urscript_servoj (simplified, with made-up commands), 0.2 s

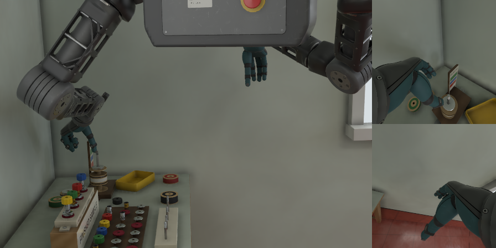R joints 42 2 -56 95 5 -96 56, 525 74 367, 0 0 -100, 100 0 0, 96, tips 15 -12 123, 21 106 124, 4 106 125, -13 107 122. L joints -33 28 22 104 0 -52 95, 347 590 163, 40 -6 -91, -12 -99 1, 66, tips 15 -6 124, 24 -87 125, 6 -87 125, -10 -40 66. Torso joints 595. Base. Camera -1081 -275 591, 92 33 -21, 33 -94 -3
right: servoj([0.7252, 0.0331, -0.9785, 1.6665, 0.0846, -1.6833, 0.9854])
right: rq_move(0)
right: set_thumb([0.015, -0.012, 0.123])
right: set_index([0.021, 0.106, 0.124])
right: set_middle([0.004, 0.106, 0.125])
right: set_ring([-0.013, 0.107, 0.122])
left: servoj([-0.5766, 0.4907, 0.3829, 1.8206, -0.0061, -0.9087, 1.6520])
left: rq_move(80)
left: set_thumb([0.015, -0.006, 0.124])
left: set_index([0.024, -0.087, 0.125])
left: set_middle([0.006, -0.087, 0.125])
left: set_ring([-0.010, -0.040, 0.066])
set_torso([0.595])
set_base([0.000, 0.000, 0.0000])

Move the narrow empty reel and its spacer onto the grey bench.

right: servoj([0.7244, 0.0332, -0.9788, 1.6674, 0.0844, -1.6833, 0.9859])
left: servoj([-0.4771, 0.4018, 0.3185, 1.8202, -0.1507, -1.0156, 1.7239])
left: set_thumb([0.015, -0.007, 0.124])
left: set_index([0.024, -0.086, 0.125])
set_base([0.000, 0.000, 0.0001])
